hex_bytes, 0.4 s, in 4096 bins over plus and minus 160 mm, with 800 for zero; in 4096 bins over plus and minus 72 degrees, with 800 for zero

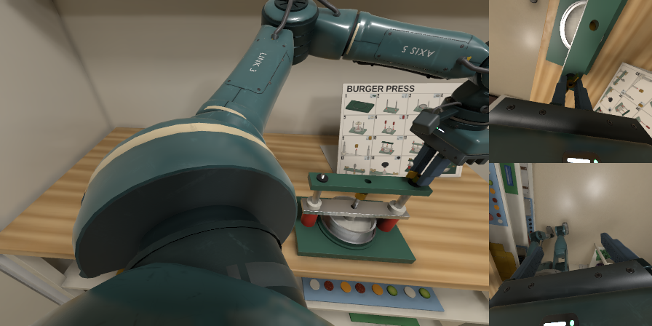R 350 220 -269, 0 100 0, 30 0 -95, 110. L 355 284 305, 0 100 0, -7 0 100, 16. Base. Head 72 39. Camera 483, 0 64 77, 100 0 0

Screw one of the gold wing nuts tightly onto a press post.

8008008008008008000007F88048057FF8002CF879800800800800800
